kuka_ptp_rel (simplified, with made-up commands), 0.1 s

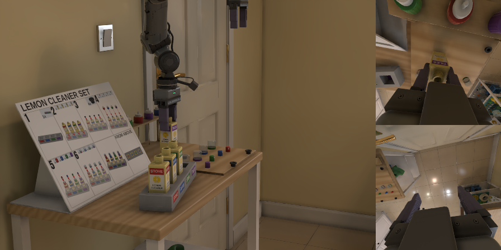R joints -38 111 22 127 -66 3 138, 348 -394 410, 0 0 -100, 0 -100 0, 94. L joints 57 38 -106 91 -53 -26 139, 366 208 114, 0 0 -100, 1 -100 0, 44. Torso joints 760. Base. Camera -477 1834 505, 42 -88 -21, -90 -43 -1

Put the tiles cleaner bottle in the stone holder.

R: PTP_REL {A1 0.05, A2 0.00, A3 0.00, A4 -0.05, A5 -0.04, A6 0.03, A7 -0.05}
L: PTP_REL {A1 0.26, A2 3.70, A3 0.18, A4 3.90, A5 -0.23, A6 -0.86, A7 0.41}
L: GRIP(32.7)
